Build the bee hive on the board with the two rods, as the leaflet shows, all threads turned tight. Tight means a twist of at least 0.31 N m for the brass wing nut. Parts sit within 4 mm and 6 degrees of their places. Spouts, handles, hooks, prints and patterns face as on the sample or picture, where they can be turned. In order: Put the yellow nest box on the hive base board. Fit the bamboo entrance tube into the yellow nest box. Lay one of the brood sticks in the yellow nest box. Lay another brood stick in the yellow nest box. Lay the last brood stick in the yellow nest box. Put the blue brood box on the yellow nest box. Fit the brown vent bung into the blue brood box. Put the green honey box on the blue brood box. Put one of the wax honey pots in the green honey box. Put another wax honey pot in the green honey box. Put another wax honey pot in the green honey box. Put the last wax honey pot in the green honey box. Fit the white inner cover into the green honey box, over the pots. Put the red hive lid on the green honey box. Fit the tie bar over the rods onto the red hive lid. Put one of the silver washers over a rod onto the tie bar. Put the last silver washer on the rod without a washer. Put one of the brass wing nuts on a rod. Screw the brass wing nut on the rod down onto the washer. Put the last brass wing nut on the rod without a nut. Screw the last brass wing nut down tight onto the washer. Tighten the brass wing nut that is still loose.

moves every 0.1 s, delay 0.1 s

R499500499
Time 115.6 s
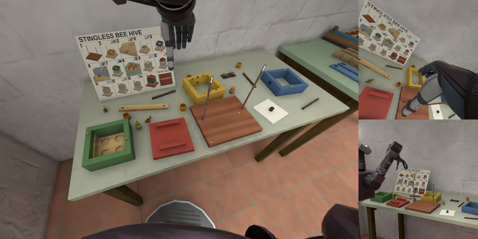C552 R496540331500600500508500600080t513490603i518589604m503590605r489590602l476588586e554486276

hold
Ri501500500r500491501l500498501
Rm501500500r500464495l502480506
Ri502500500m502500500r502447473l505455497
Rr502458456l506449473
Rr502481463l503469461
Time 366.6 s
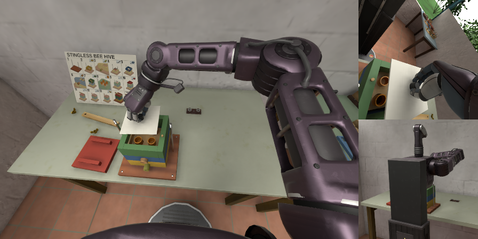C552 R466589320481597516436500423012t512526604i520551605m506550606r492534551l482533546e548535307

R500527499e499514502
R500517499500501500500
R499509499
hold
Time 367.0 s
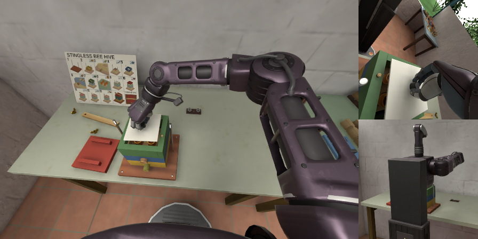C552 R466599320480597517435500424012t512526604i520551605m506550606r492534551l482533546e547542308

hold
Rt502507498m499495497r500501499l500501499
hold
hold
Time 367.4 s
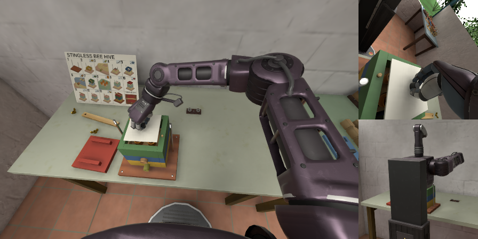C552 R466600320480597517435500424012t513525604i520551605m505549605r492534550l482534545e547542308

R500504498500501500500
R500508498499502500500t500508498m500497499
R500509498499502500500
R499507499499502500500
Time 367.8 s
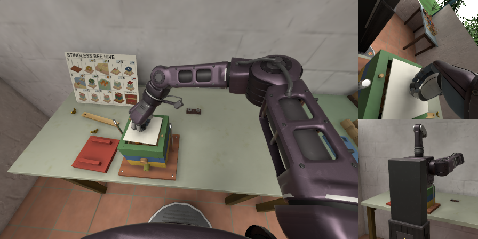C552 R466602320481597516433499426012t513525604i520551605m505549605r492535550l482534545e547544308

R499504499
R499502499
hold
hold
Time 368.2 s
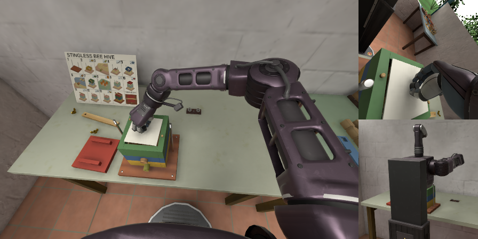C552 R466604320481597516432499426012t513525604i520551605m505550605r492535550l482534545e547545308

hold
Rt499507498
hold
R499499498
hold
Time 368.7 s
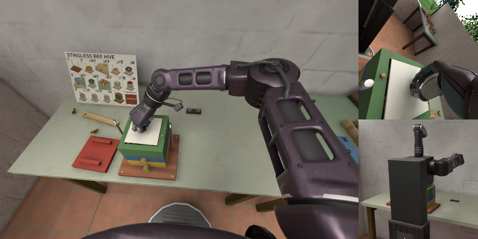C552 R466604320481597516432499426012t512525604i520551605m505550605r492535550l482534545e547545308

hold
hold
R499500499499500499500
R499502499498500498500
R499504499498499498500
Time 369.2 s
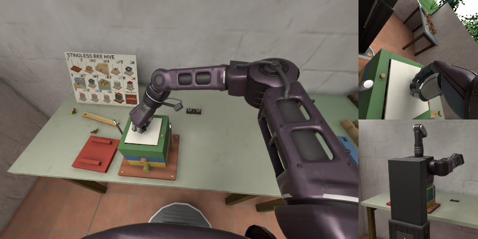C552 R466604320482597515432499426012t512525604i520551605m505550605r492535550l482534545e546545308

R499505499
hold
hold
hold
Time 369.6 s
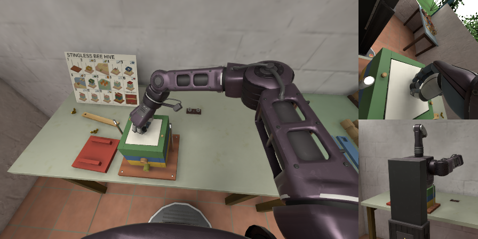C552 R466606320483598513433498426012t512525604i520551605m505550605r492535550l482534545e546546309

R500503499500501500500
R500507499
R499509499
R499508499e498502501
R499507499
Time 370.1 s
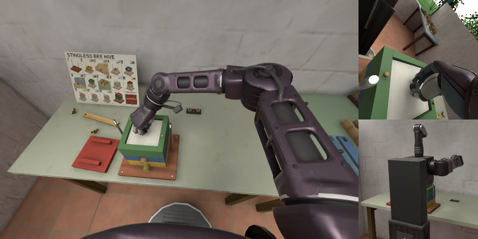C552 R466608320483598513432498426012t512525604i520551605m505550605r492535550l482534545e546548309

R500505499
R499503499
hold
hold
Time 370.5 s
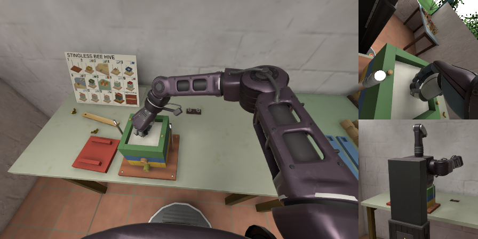C552 R466611320483598513432498426012t512525604i520551605m505550605r492535550l482534545e545549309

hold
Rt501504499i500498499m500498499
Rt500501500i500499500m500499500
Rt500498500i500502500m500502500
Rt500496500i500505500m500504500
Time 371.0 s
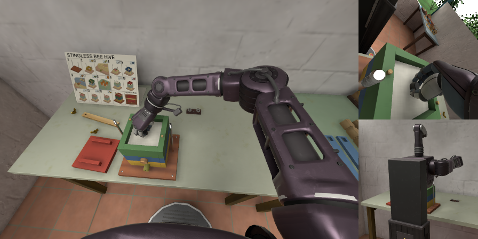C552 R466611320483598513432498426014t512524605i520551606m505551606r492535550l482534545e545549309

Rt500494500i500508500m500509500r500500501l500500501
Rt500496500i500506500m500507500r500500502l500499503
R500500499t500499500l500499503
Rr500500502l500499503
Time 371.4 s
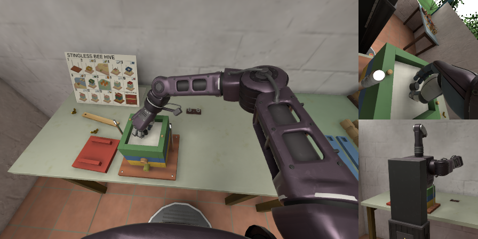C552 R466611320483598513432498426026t512519605i520558605m505558606r492534551l482533547e545549309

R500494499
R499483499r500500502
R499471499l501500501
R499462498r500500502e503474498
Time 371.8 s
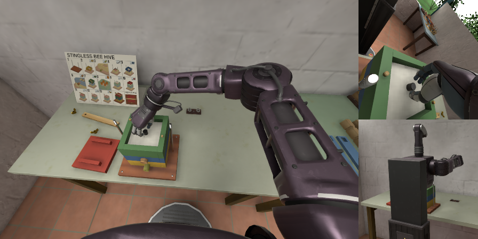C552 R466606320483598514432498426026t512520605i520559605m505559606r492534553l482532549e546547309

R499455499
R500450499
R499458499r500499501
R499480499
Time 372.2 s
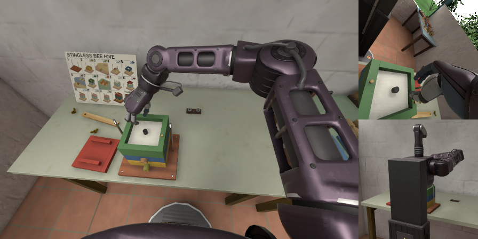C552 R466587320483598514432498426026t512520605i520559605m505559606r492534555l482532550e547536308

R499495499
hold
hold
B499503503
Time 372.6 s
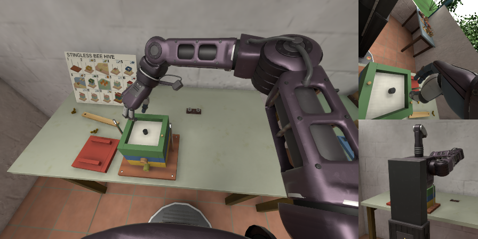C552 R466584320483598513432498426026t512520605i520559605m505559606r492533555l482532550e547534307

B497511511
B493523522
B489535534
B486545544
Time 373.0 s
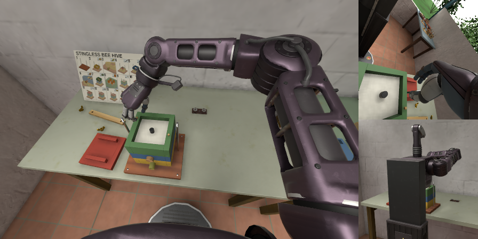C553 R465584320482598513432498426026t512520605i520559605m505559606r492533555l482532550e548534307

B483554552
B480560558
B479562561
B479561561
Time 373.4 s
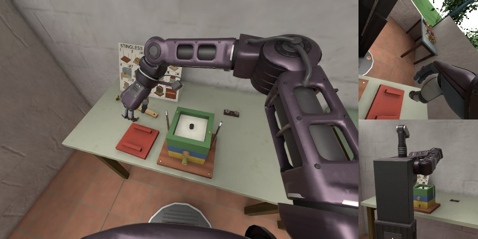C553 R466584320483598513432498426026t512520605i520559605m505559606r492533555l482532550e552534306

B480559559
B481556555
B484548547
R502500499 B487540539
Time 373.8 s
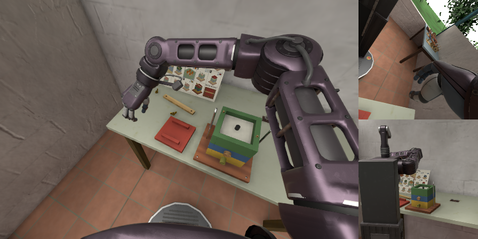C552 R466584320483598513432498426026t512520605i520559605m505559606r492533555l482532550e552534307

B491529529
B495517517
hold
hold
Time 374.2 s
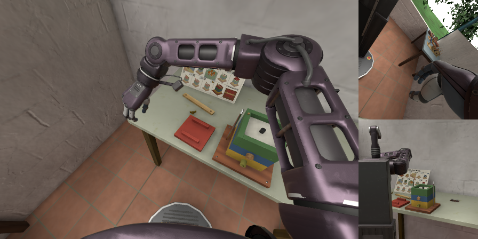C552 R467584320483598514432499426026t512520605i520559605m505559606r492533555l482532550e549534307

hold
hold
hold
R511516504500499497500t500499500i500501500m500501500
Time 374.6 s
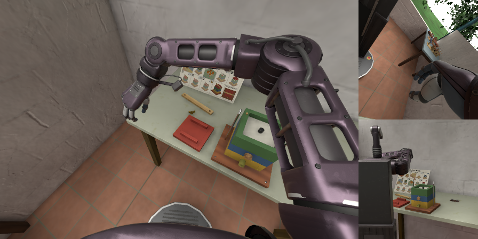C552 R466584320483598513432498426026t512520605i520559605m505559606r492533555l482532550e547534307

R527532509500498494500
R535539512500497493500e512517501
R535539512501497493500e512515500
R533539512501497492500e509516500
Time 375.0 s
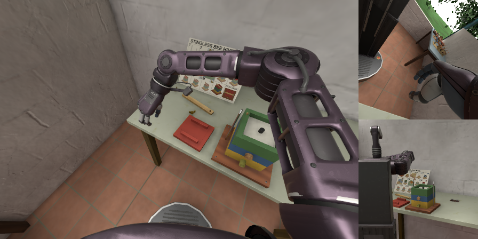C552 R479599325491599513435504424028t512519605i520559605m505560606r492533555l482532550e552540307

R533540511501497492500e508518500
R532539512501497492500e507518499
R534539512501497493500e506518499
R533538511501497493500e504517499
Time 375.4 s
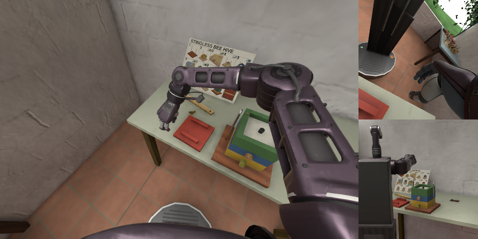C552 R492614330500599514439511422028t512519605i520559605m505560606r492533555l482532550e554547307

R532538511501498492500e503518498
R529535510501498493500e500518499
R526530509501498494500e499515499
R519523506
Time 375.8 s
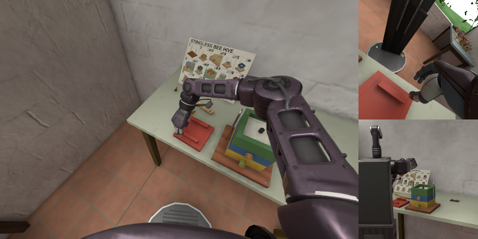C552 R507630335510598515443518419028t512519605i520559605m505560606r492533555l482532550e555556307

R513516504501499498500
R507509502
R502503500
R500500499
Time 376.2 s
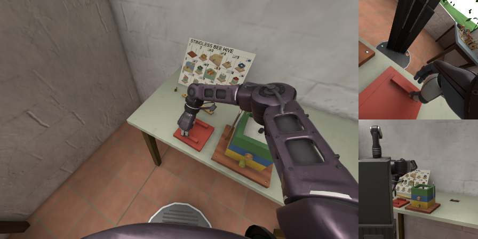C552 R511635336511598516445519419028t512519605i520559605m505560606r492533555l482532550e556559306

hold
hold
hold
R499513499
R499525499
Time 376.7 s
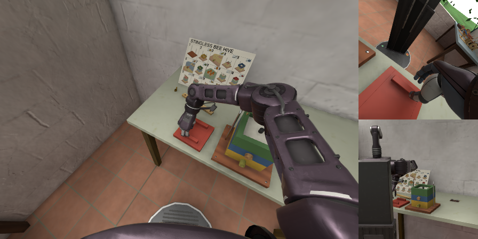C552 R511636337511598516444519419028t512519605i520559605m505560606r492533555l482532550e556559306

R499527499
R499521500
R499516499
R500513499
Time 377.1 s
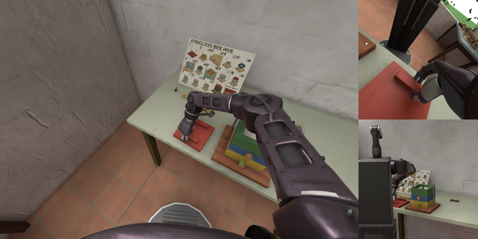C552 R511647336511598516444519419028t512519605i520559605m505560606r492533555l482532550e552567305

R500508499
hold
hold
hold
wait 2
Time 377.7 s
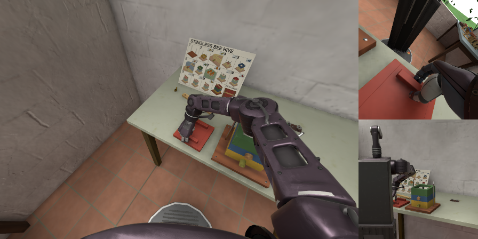C552 R511649337511598516444519419028t512519605i520559605m505560606r492533555l482532550e551569305

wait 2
Rt501506500i500495500m500494500
hold
Rt500505500i500495500m500494500
Rt500504500i500495500m500494500
Rt500504500i500495500m500494500
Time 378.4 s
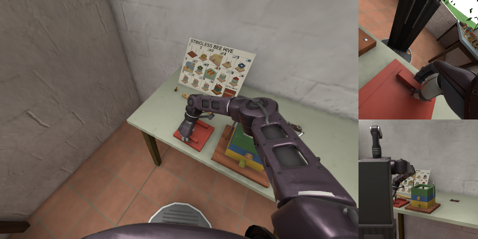C552 R511649337511598516444519419016t513525605i520554605m505553606r492533555l482532550e552569305

Rt500499500i500494500m500499499
Rt500506498i499497499m500496498
R500500500t501516494i498494497m500492496r500500498l500501499
Rt503525490i498490496m499489495l500500498
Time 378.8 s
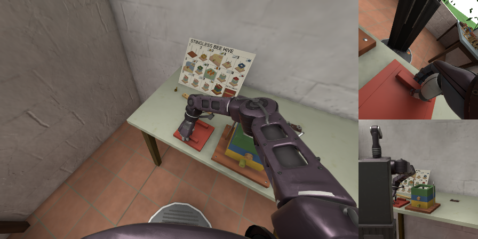C552 R511649337511598516444519419013t513525605i520551606m505551605r492533555l482532550e552569305

Rt503525489i498489495m499488494r500500497
R499493499501500499500t503524490l501500498
R498483499502500499500r500500498l501500498e505483504
R498473499502502499500r500500498
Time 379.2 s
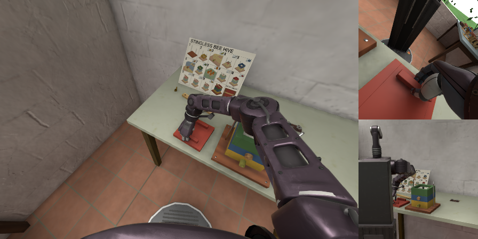C552 R511648336512598516445520419012t513526604i519551605m505551605r492533552l483533547e552569305

R499467499501506499500r500500498l500500498
R499464499501510499500
R499465499501514499500t502525489m500489495r500500498l500500498
R499466499500517500500e515474499
